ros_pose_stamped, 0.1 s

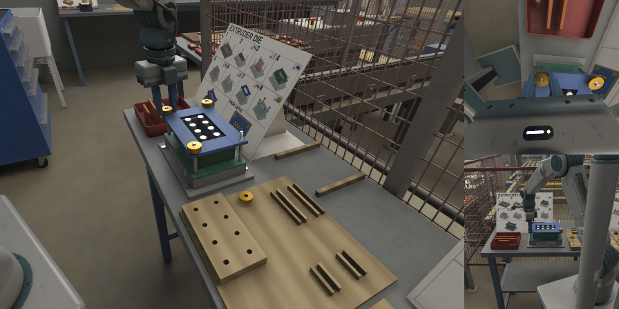R 532 130 116, 0 1 -100, 98 -21 0, 27. Base. Camera 143 -404 427, 64 51 -57, 64 -76 3
pose: {position: {x: 0.5319, y: 0.1302, z: 0.1163}, orientation: {x: -0.777, y: -0.630, z: -0.001, w: 0.002}}
gripper: {position: 0.0270}
base: {forward: 0.0000, left: 0.0000, turn_left: 0.000}

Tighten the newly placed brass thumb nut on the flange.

pose: {position: {x: 0.5329, y: 0.1293, z: 0.1162}, orientation: {x: -0.893, y: -0.450, z: -0.002, w: 0.002}}
gripper: {position: 0.0180}
base: {forward: 0.0001, left: 0.0001, turn_left: 0.000}
